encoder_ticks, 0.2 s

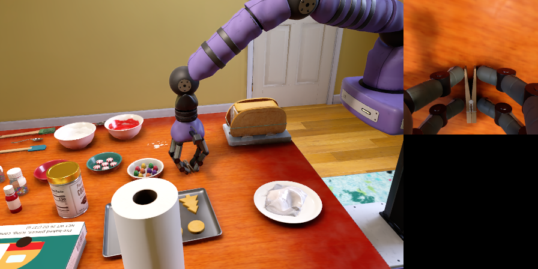R joints -16 69 -16 63 20 50 -18, 686 89 15, 1 0 -100, 96 27 0, 12, tips 19 -14 146, 18 14 147, -18 14 147, -18 -15 147. Torso joints 477. Camera 726 894 527, -9 -88 -46, -99 12 -4
1865,2833,1863,2765,2274,2620,1839,12,19,-14,146,18,14,147,-18,14,147,-18,-15,147,477

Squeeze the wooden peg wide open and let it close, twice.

1866,2837,1864,2762,2273,2620,1838,0,19,-9,146,18,8,147,-18,9,147,-18,-10,147,477
